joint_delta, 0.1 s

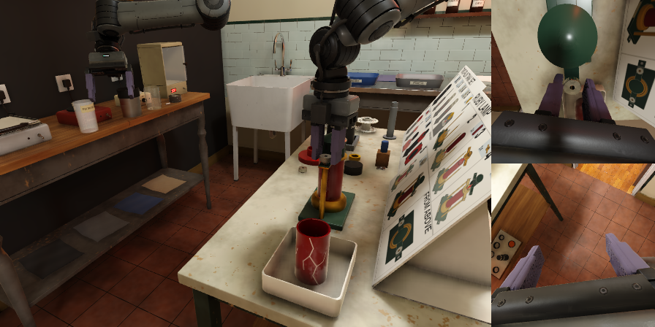R joints 29 -1 57 77 66 -101 22, 455 -475 251, 44 37 -82, 64 -77 0, 94. L joints 38 20 -57 66 -74 -46 100, 466 145 167, 0 0 -100, 24 97 0, 32. Torso joints 771. Base. Camera 1062 279 415, -80 -44 -40, -46 89 -4

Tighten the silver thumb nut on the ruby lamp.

L465483572496491448725500 B500500500
